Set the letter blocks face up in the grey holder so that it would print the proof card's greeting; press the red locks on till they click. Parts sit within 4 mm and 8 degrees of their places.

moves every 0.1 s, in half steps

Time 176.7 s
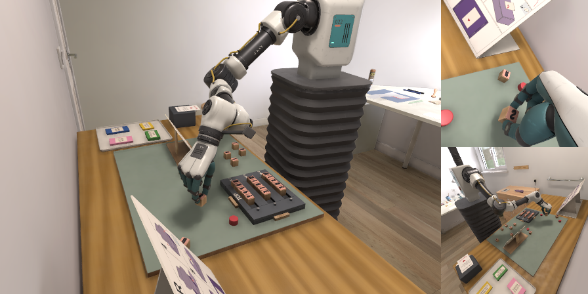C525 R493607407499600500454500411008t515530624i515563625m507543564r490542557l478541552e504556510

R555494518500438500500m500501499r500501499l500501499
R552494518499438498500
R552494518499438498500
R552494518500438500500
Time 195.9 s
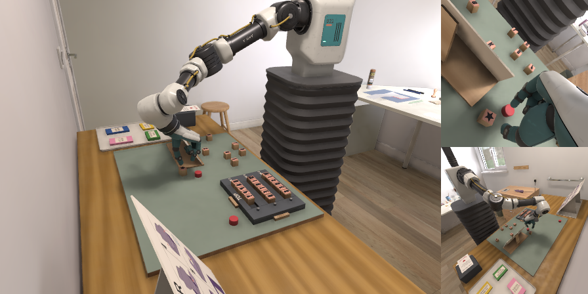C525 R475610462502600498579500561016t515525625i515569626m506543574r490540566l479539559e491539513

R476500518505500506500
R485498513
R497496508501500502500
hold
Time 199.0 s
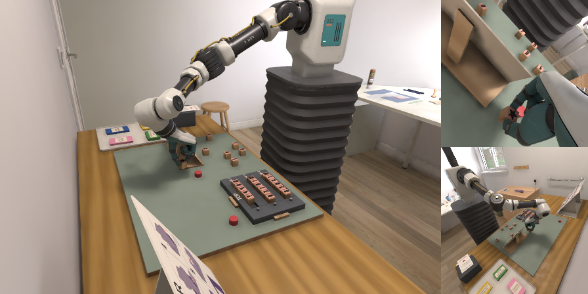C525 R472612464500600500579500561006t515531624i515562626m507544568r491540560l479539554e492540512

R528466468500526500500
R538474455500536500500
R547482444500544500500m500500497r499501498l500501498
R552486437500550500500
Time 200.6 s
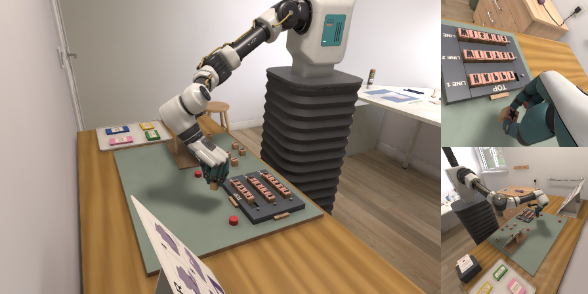C525 R500608427500600500594500466007t515532624i515562626m507545563r490542556l478542551e498546507

hold
hold
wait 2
R501498504
hold
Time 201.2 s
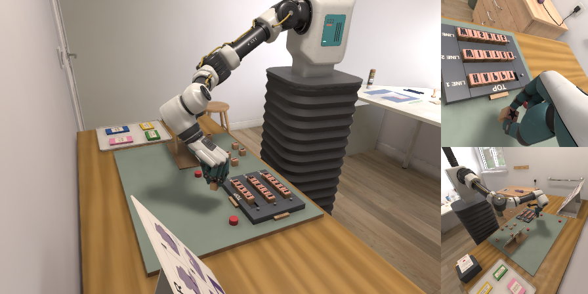C525 R500608427500600500594500466007t515532624i515562626m507545563r490542556l478542551e498545507

hold
hold
R501510502500500497500
R501524502502500496500
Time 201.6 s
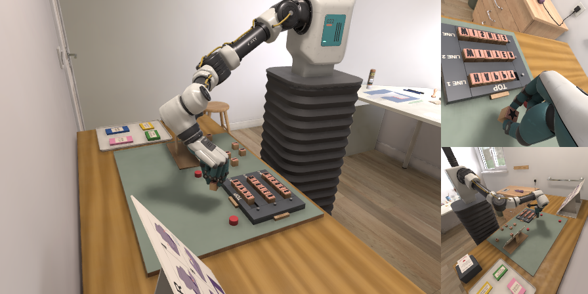C525 R499609427500600500594500465007t515532624i515562626m507545563r490542556l478542551e498546507

R503536503
R504538502
R501532502
R503522503
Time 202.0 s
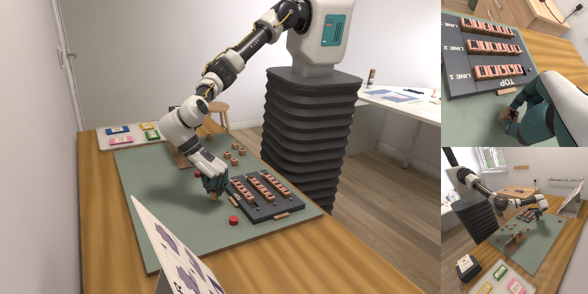C525 R499617427502600501594499466007t515532624i515562626m507545563r490542556l478542551e503550504

R503510503
R503506503t502511497i502489497r500501500
R501502502t501504499i501496499
R501502502t500499500i500501500r500499500
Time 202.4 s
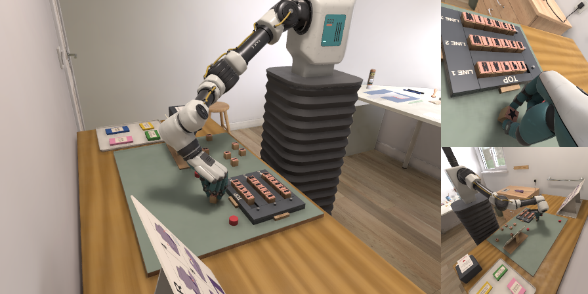C525 R499620427502600501594499466007t515531624i515562626m507545563r490542556l478542551e505550503

Rt499497500i499503500r500499500
R503496503t499495500i499505500
R503486503t500494500i500506500m500500502r500500503l500499504
R503478503t500496500i500504500m500499507r500499503l500499503
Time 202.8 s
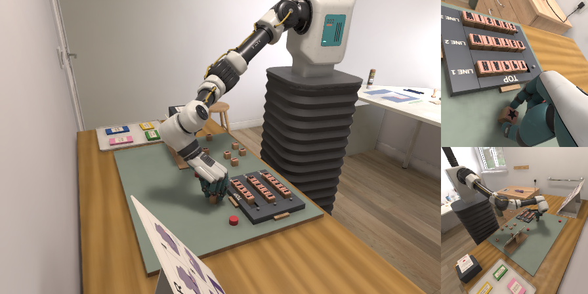C525 R499620427501600501594499466015t515526624i515568626m507545563r490541557l478541552e505550503

R503468503i500501500m499500507r500499507l501498506
R501462504m499500506l500499503
R501462502500508500500m500500502l500500503
R500468503500518500500m500500502r500500502l500500502
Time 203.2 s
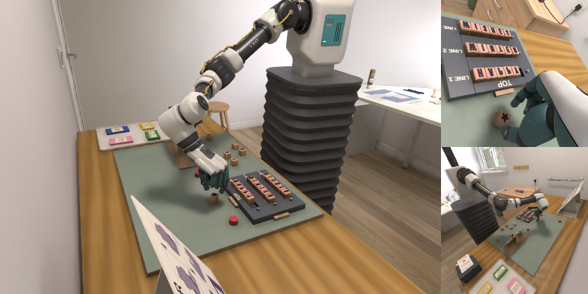C525 R499614427501600501593499464017t515524624i515569626m506544571r490540563l478540557e500548506

R503476503500528500500m500500502r500500502
R503484503500538500500m500500502r500500502
R503490503500548500500m500500502l501500501
R501494502498554501500m500500502
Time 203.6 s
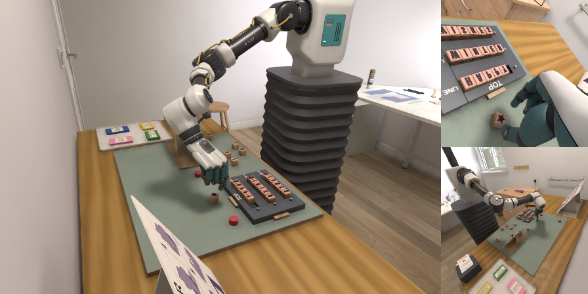C525 R499611427501600501584499445017t515524624i515569626m506544572r490540565l478539558e492543515

R501496502498556501500
R504498502500554500500l500500501
R504496502500552500500
R503496500500548500500
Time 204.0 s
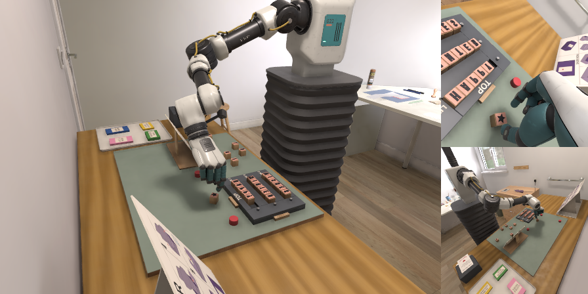C525 R499611427500600500554500416017t515524624i515569626m506544574r490540566l479539560e486536522

R503496500500544500500
R503498500500544500500
R504498502500544500500
R504498502498546501500
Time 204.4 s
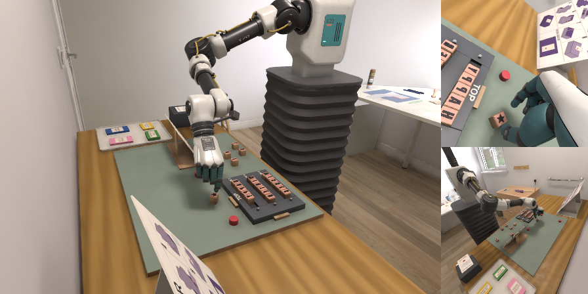C525 R499611427501600500525500403017t515524624i515569626m506544574r490540566l479539560e485536526

R503496500498550501500
R501496502500554500500
R502496499500552500500
R502496499500546500500
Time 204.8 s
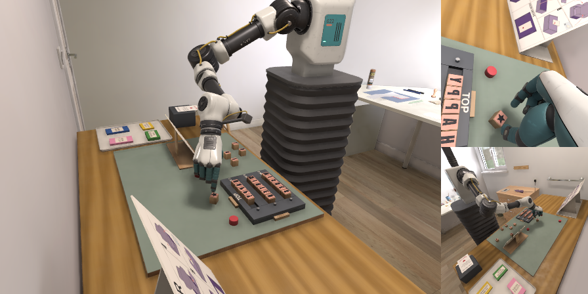C525 R499610427500600500490500401017t515524624i515569626m506544574r490540566l479539560e488543529

R503498500500538500500
R503498500501530502500
R503498500501520502500
R503496500500510500500
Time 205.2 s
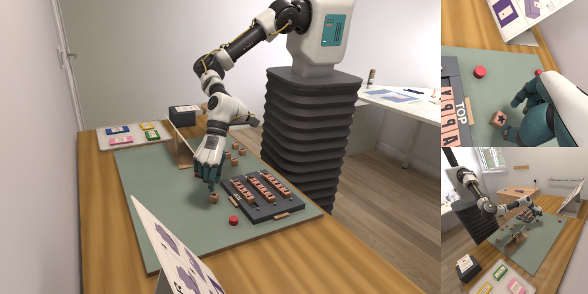C525 R500611427500600500468500405017t515524624i515569626m506544574r490540566l479539560e493551530

R501496502500504500500
hold
hold
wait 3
R503498497
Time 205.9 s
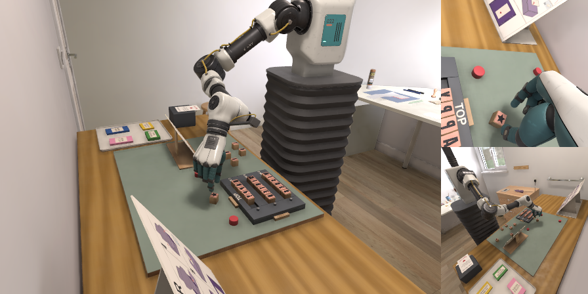C525 R499610427500600500466500406017t515524624i515569626m506544574r490540566l479539560e493551530

hold
R502498499
hold
hold
hold
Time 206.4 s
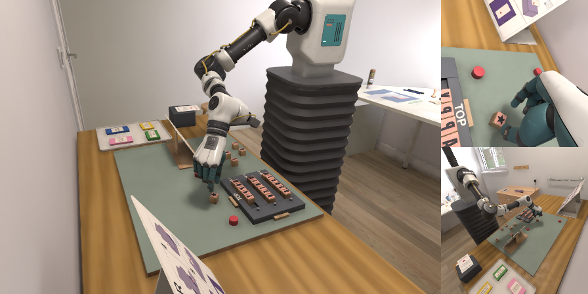C525 R499611427500600500466500406017t515524624i515569626m506544574r490540566l479539560e494552529

R503514500
R503532500498498501500
R503540500
R501536502t500505500i500493500
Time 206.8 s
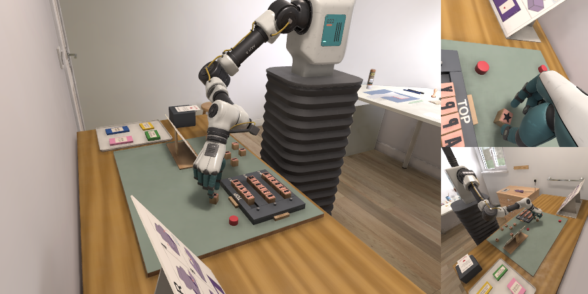C525 R499617427500600500467500406017t515524624i515569626m506544574r490540566l479539560e498557530

R503526500
R501516502t500505500i500493499
Rt500505500i501494499
R501500502t501503499
Rt501508497i502490497m500500498r500500498l500500498
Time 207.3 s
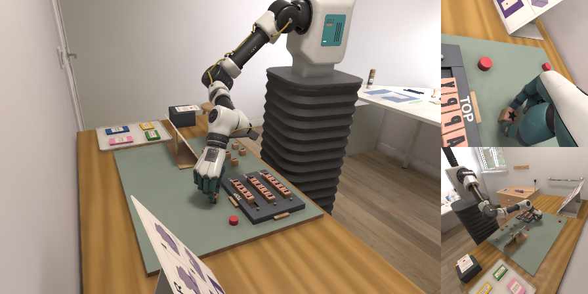C525 R499620427500600500467500406010t515528625i515563626m506544574r490540566l479539560e501560530

R501498502t501514496i502485495m500500497r500500497
R503490500t501514496i502484495m500500497l501500497
R503478500m500500497r500500497
R502462499m500500497r500500497l501501498
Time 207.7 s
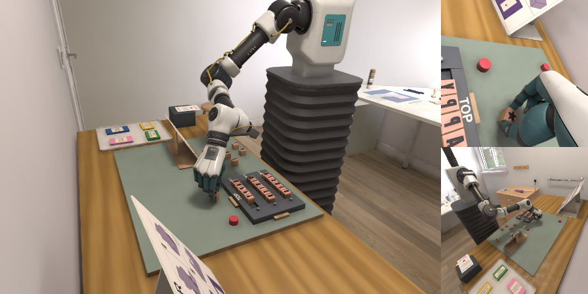C525 R499618427500600500467500406009t515529624i515561626m506544570r490540562l479540557e500559530

R503452500i502486495m500500497l500500498
R511452498500506500500m500500497r500500497l500500498
R520456493500514500500
R532466488500526500500m500500497r500501497l500501498
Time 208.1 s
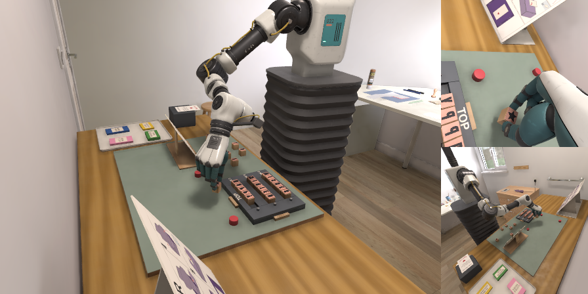C525 R502609426500600499461499408009t515529624i515561625m507544567r491540559l479540554e496554529

R544474484500534500500
R554484480501542502500m500500497l500501498
R561490476501548502500m500500497r499501498l500501498
R566496475500550500500
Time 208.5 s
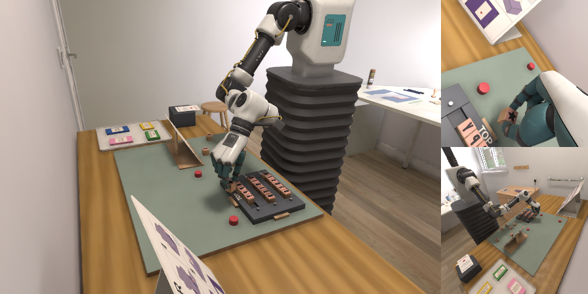C525 R512606422500600500435500424009t515529624i515561625m507544563r490541557l478541552e514569522

R564500477500550500500
R557504480500546500500m500501499r500502499
R551504483501540502500
R541506486501532502500
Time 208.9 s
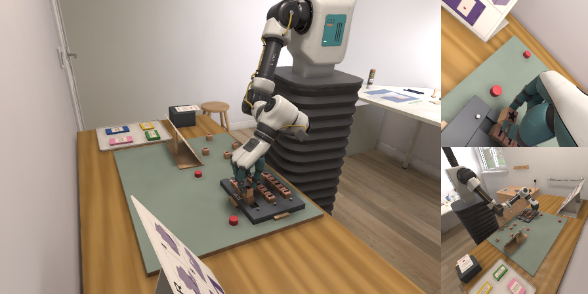C525 R524608417500600500415500448010t515529624i515561625m507545562r490543556l478542551e538577511

R533508490500526500500
R522512495500518500500
R513514497500510500500
R506514500
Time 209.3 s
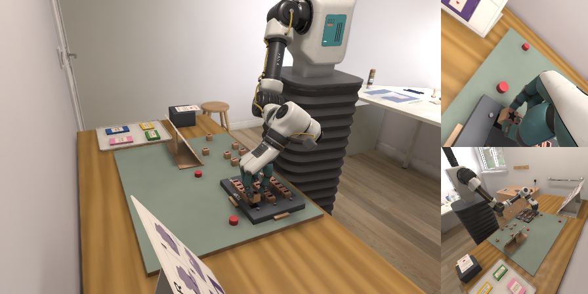C525 R528611416500600500410500457010t515529624i515561625m507545562r490543556l478542551e547577506

R503514503
R500510503
R501502502
hold
hold
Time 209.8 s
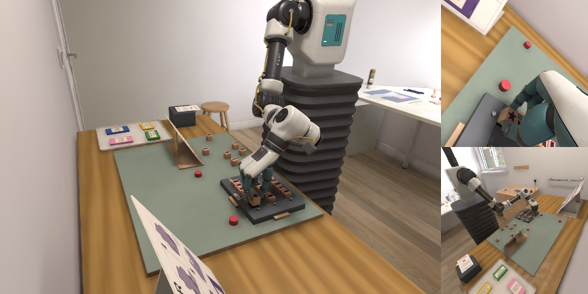C525 R528613416500600500410500457010t515529624i515561625m507545562r490543556l478542551e547577507

hold
hold
hold
R500496503
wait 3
R501496504501504502500
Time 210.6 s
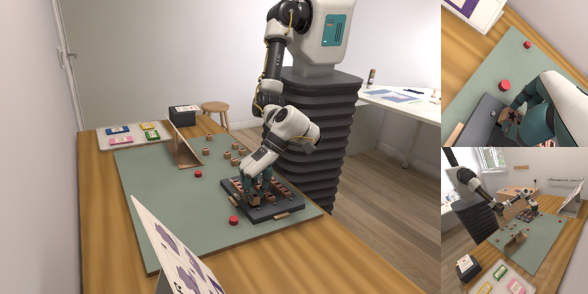C525 R527613416500600500410500457010t515529624i515561625m507545562r490543556l478542551e547577507

R499498508501506502500
R499502508
R500504506500502500500
R498504504
